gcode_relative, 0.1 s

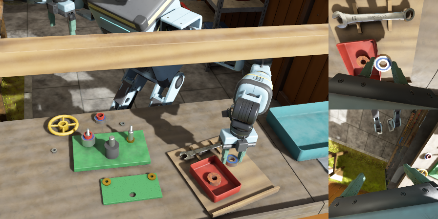R 347 -112 1124, 0 0 -100, 0 100 0, 110. L 311 694 946, 1 1 -100, -76 65 0, 46. Base. Camera 1189 995 1848, -64 -44 -63, -62 78 10

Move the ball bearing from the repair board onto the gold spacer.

T2 G91 G1 X10.4 Y-26.7 Z5.6 A0.0 B0.1 C-0.8 S36.3
